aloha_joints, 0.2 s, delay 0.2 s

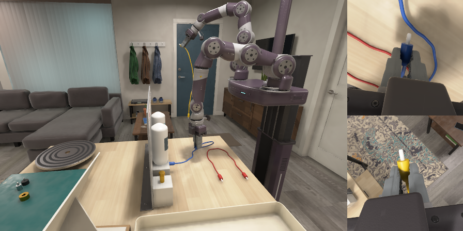R joints 43 -8 9 99 11 39 -17, 398 -465 631, 56 -35 -75, -53 -85 0, 15. L joints -8 72 -4 107 -5 9 36, 414 144 89, -7 2 -100, 39 -92 -5, 15. Torso joints 926. Base. Camera 632 938 540, -10 -94 -33, -99 11 -1
[-0.133, 1.249, -0.078, 1.876, -0.088, 0.162, 0.627, 0.16, 0.751, -0.137, 0.156, 1.732, 0.200, 0.684, -0.302, 0.16, 0.926, 0.000, 0.000, 0.000]

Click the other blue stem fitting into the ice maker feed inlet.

[-0.361, 1.319, -0.111, 1.682, -0.250, 0.235, 0.737, 0.00, 0.752, -0.137, 0.156, 1.732, 0.203, 0.686, -0.305, 0.00, 0.926, 0.000, 0.000, 0.000]
